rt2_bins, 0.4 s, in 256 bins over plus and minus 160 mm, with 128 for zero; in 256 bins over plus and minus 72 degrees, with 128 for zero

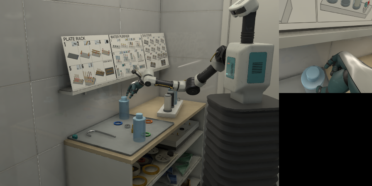R 536 -592 173, 48 10 -87, 21 -98 0, 33, tips 15 14 124, 15 80 126, 6 43 74, -10 41 66, -21 39 60. Base. Camera 764 1294 654, -16 -96 -24, -99 16 0

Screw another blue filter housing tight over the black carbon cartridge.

0 139 131 132 128 128 129 167 128 128 128 128 128 128 128 128 128 128 128 128 128 128 128 128 128 128
